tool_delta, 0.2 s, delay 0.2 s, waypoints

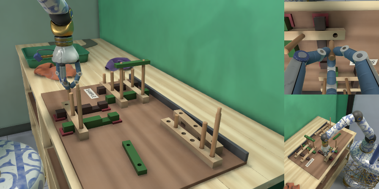R -261 351 877, 0 100 0, 4 0 100, 6, tips 0 -11 145, 10 6 146, -9 5 146. Base. Camera 472, 1 40 92, 100 -2 0

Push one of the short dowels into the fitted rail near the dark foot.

R514503513500500499522t500526483i468481471m532482471 B500500500
